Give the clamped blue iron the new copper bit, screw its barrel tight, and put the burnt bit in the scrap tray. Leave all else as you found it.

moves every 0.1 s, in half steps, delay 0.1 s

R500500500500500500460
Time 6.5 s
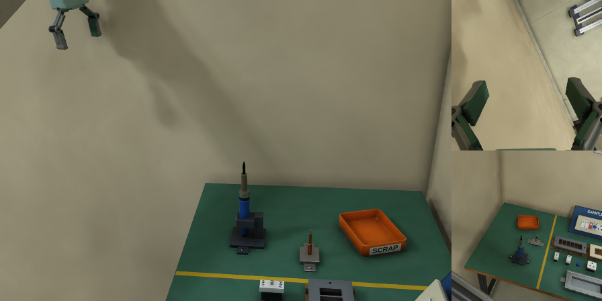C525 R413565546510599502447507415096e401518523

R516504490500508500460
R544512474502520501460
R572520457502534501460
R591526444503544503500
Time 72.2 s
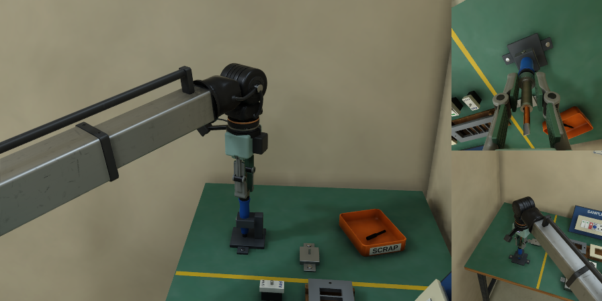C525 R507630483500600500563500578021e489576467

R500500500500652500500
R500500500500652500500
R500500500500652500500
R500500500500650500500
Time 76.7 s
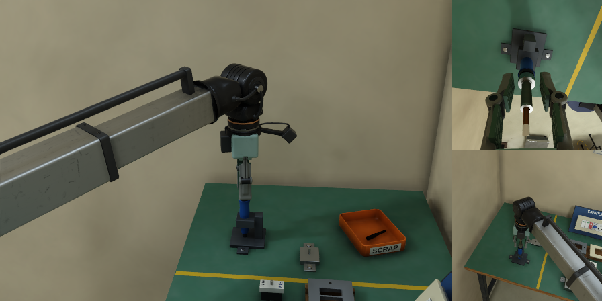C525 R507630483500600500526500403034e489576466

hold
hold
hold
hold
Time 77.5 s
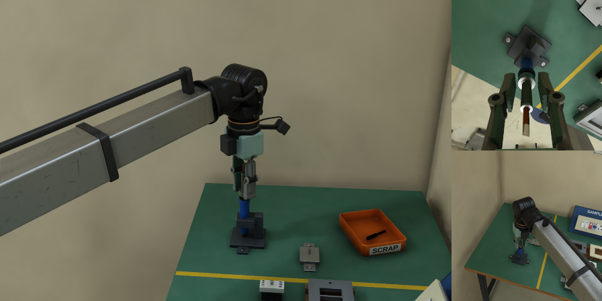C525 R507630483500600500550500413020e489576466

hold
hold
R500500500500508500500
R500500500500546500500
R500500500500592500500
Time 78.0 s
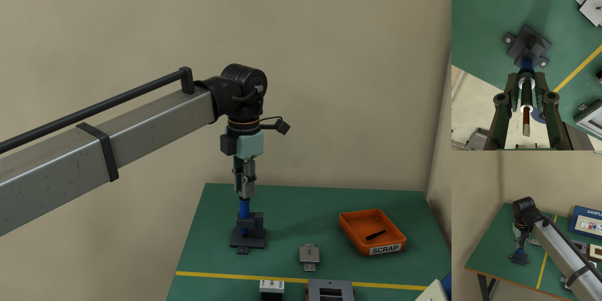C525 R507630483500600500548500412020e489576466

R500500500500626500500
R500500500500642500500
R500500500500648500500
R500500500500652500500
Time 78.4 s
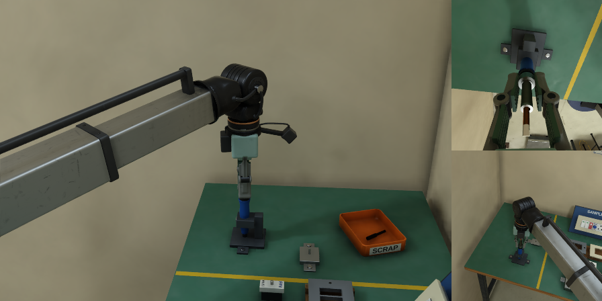C525 R507630483500600500484500401020e489576466

R500500500500652500500
R500500500500652500500
R500500500500652500500
R500500500500652500500
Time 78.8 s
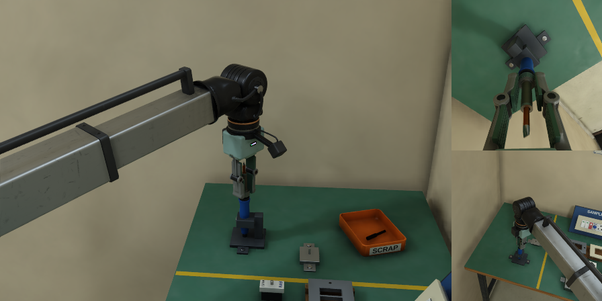C525 R507630483500600500416500446020e489576466

R500500500500652500500
R500500500500652500500
R500500500500652500500
R500500500500652500500
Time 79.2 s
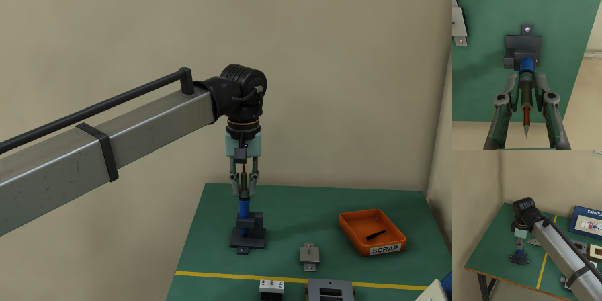C525 R507630483500600500403500526020e488576466

R500500500500650500500
R500500500500650500500
R500500500500652500500
R500500500500652500500
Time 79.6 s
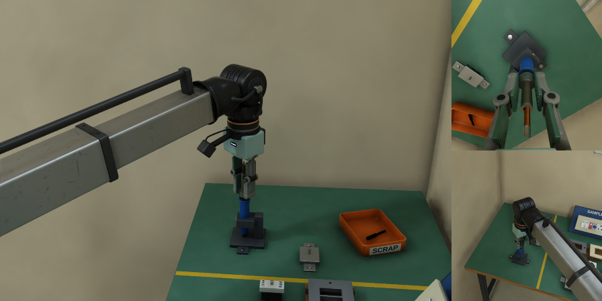C525 R507630483500600500454500589020e488576466

R500500500500652500500
R500500500500652500500
R500500500500652500500
R500500500500652500500
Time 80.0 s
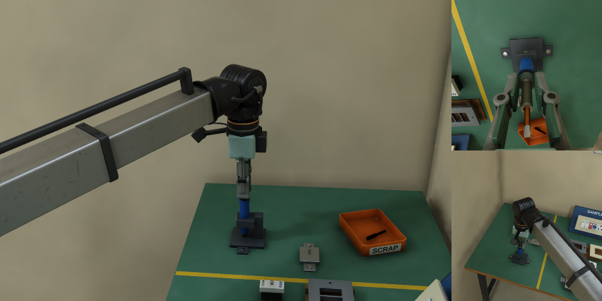C525 R507630483500600500535500594020e488576466

R500500500500652500500
R500500500500652500500
R500500500500652500500
R500500500500652500500
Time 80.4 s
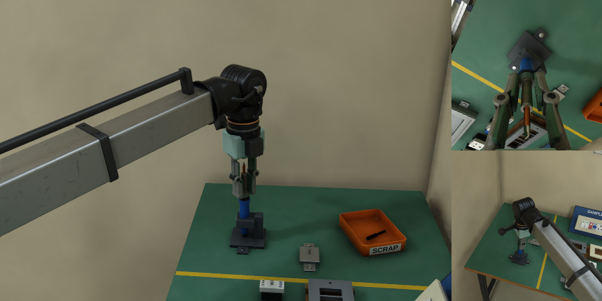C525 R507630483500600500593500536020e489576466

R500500500500650500500
R500500500500644500500
R500500500500604500500
R500500500500560500500
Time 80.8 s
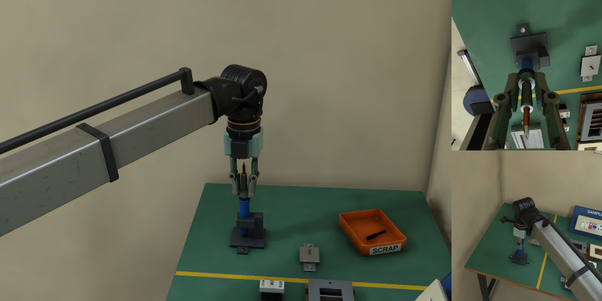C525 R507630483500600500591500457020e489576466

hold
hold
hold
hold
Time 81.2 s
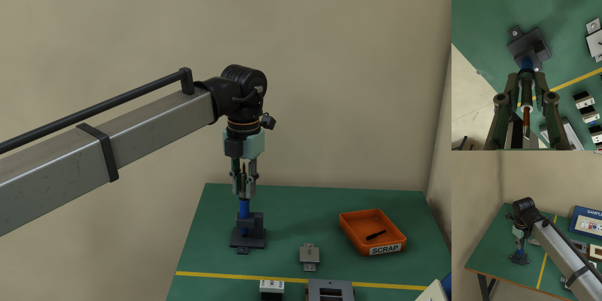C525 R507630483500600500582500443020e489576466

R500500500500500500514
hold
hold
hold
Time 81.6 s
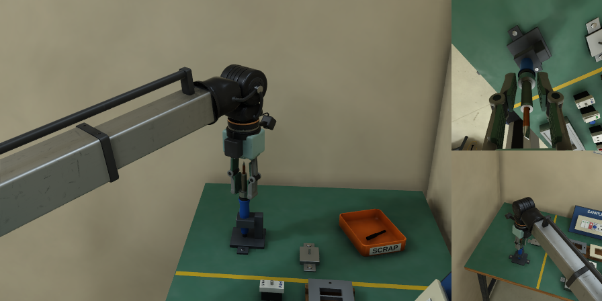C525 R507630483500600500582500443034e489576466

hold
hold
R500500500500476500500
R500500500500434500500
R500500500500394500500
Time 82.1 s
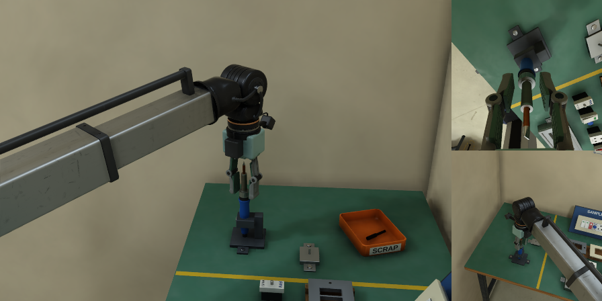C525 R507630483500600500588500452034e489576466

R500500500500370500500
R500500500500360500500
R500500500500358500500
R500500500500356500500
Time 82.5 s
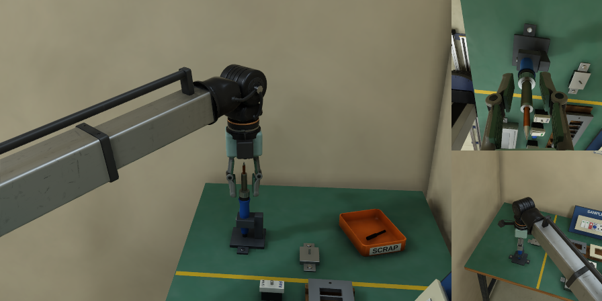C525 R507630483500600500597500524034e488576466

R500500500500356500500
R500500500500356500500
R500500500500356500500
R500500500500356500500
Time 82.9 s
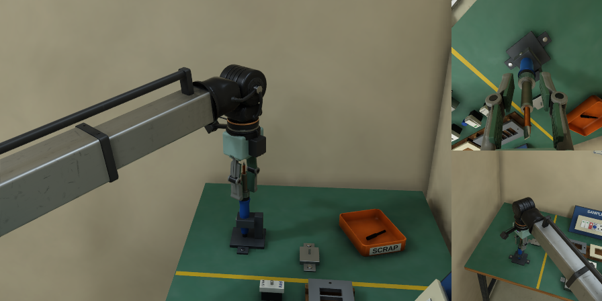C525 R507630483500600500551500586034e488576466

R500500500499354502500
R500500500499354502500
R500500500500356500500
R500500500500356500500
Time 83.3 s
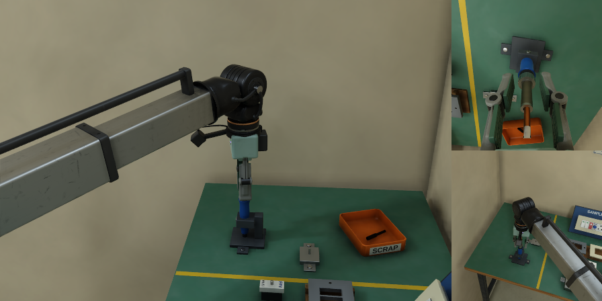C525 R507630483500600500474500597034e489576466

R500500500500356500500
R500500500500356500500
R500500500500356500500
R500500500500356500500
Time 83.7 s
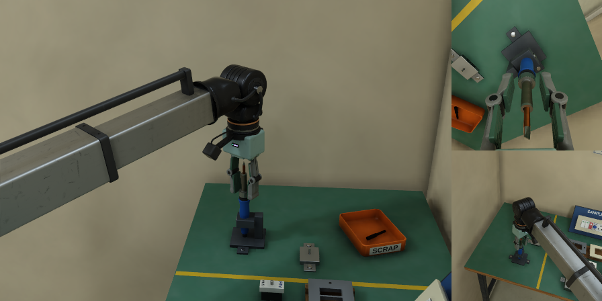C525 R507630483500600500413500549034e488576466

R500500500500354500500
R500500500500378500500
R500500500500422500500
R500500500500462500500
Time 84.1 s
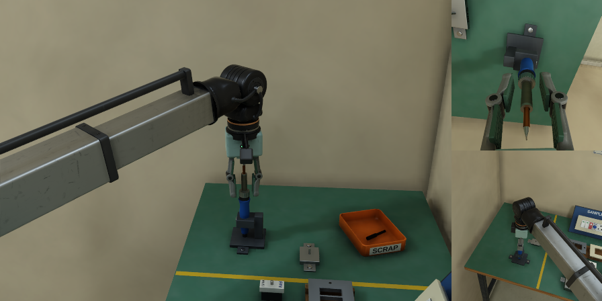C525 R507630483500600500402500483034e489576466

hold
hold
hold
R500500500500500500466
hold
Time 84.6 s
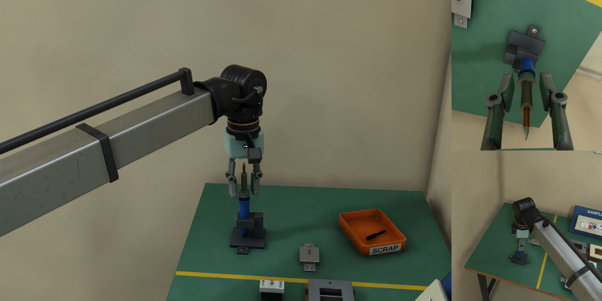C525 R507630483500600500403500477034e489576466

hold
hold
hold
hold
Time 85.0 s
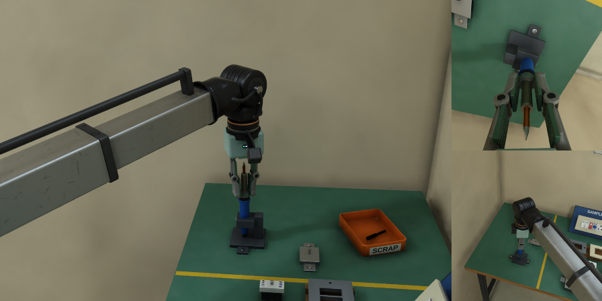C525 R507630483500600500403500477019e489576466

R500500500500506500500
R500500500500542500500
R500500500500584500500
R500500500500616500500
R500500500500630500500
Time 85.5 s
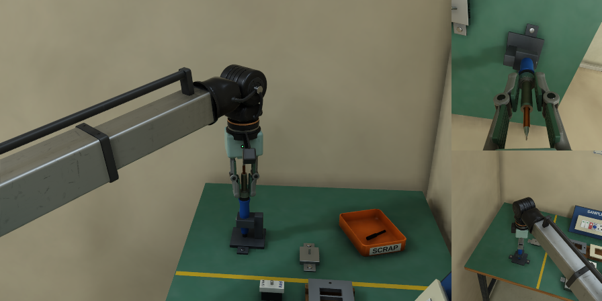C525 R507630483500600500400500503019e488576466

R500500500500634500500
R500500500500636500500
R500500500500636500500
R500500500500638500500
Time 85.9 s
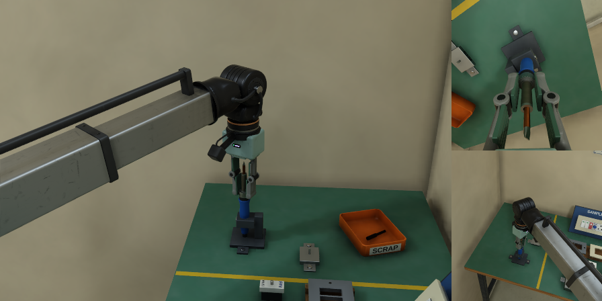C525 R507630483500600500428500569019e488576466

R500500500500638500500
R500500500500638500500
R500500500500638500500
R500500500500636500500
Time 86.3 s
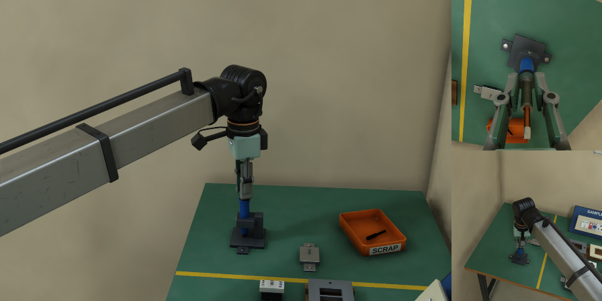C525 R507630483500600500495500600019e488576466

R500500500500636500500
R500500500500636500500
R500500500500638500500
R500500500500632500500
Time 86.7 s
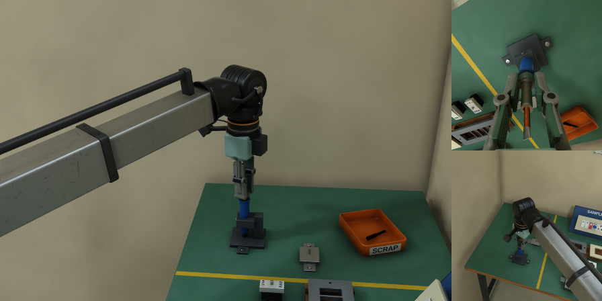C525 R507630483500600500564500576019e489576466

R500500500500598500500
hold
hold
hold
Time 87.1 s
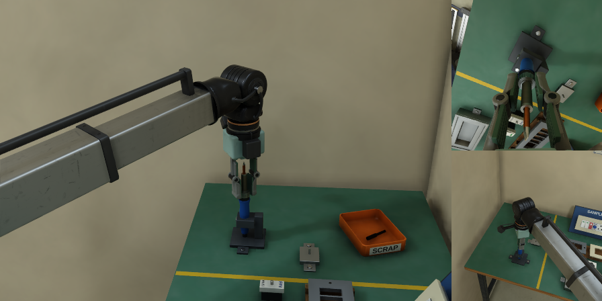C525 R507630483500600500593500536021e489576466

hold
R500500500500502500500
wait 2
R500500500500502500515
hold
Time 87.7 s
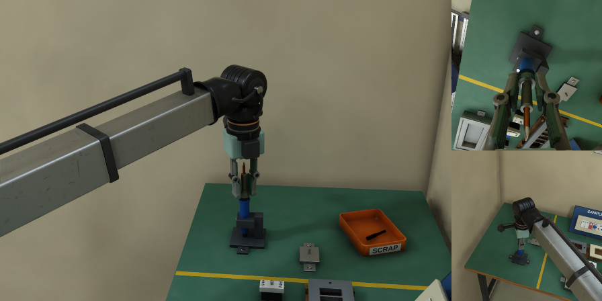C525 R507630483500600500594500534021e489576466

hold
hold
hold
hold
R500480500500500500540
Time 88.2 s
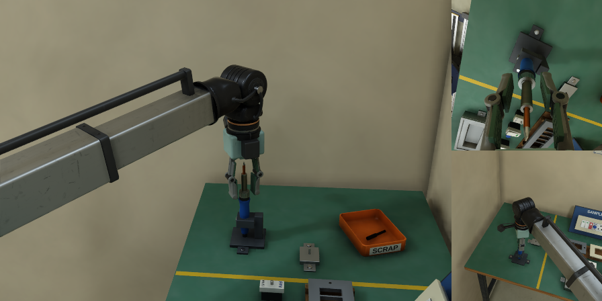C525 R507630483500600500594500534036e489576466

R500444500500500500540
R498404499500500500540
R494380495500500500526
R483372486
